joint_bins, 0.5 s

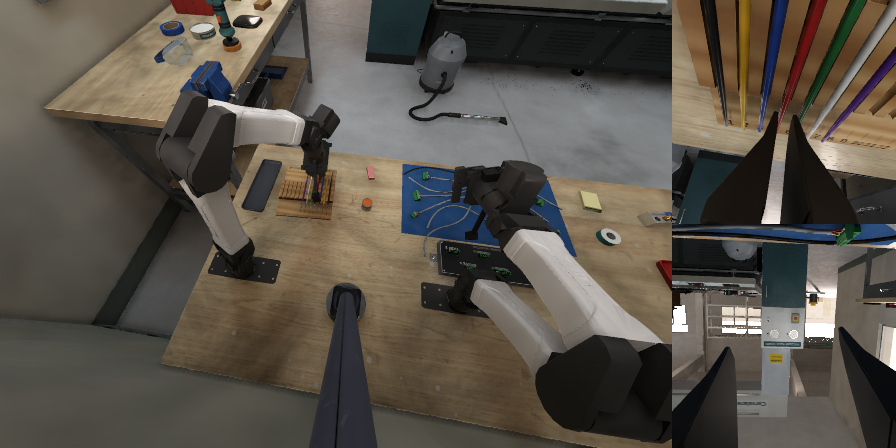R joints 2 -45 157 0 89 -14, 353 -300 119, 92 4 -38, -13 97 -22, 75. L joints 28 11 114 33 103 28, 388 145 34, 43 2 -90, -4 100 0, 10. Camera -96 10 625, 47 7 -88, 15 -99 0

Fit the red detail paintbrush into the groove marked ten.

128 128 128 128 128 128 255 128 133 131 120 128 128 34
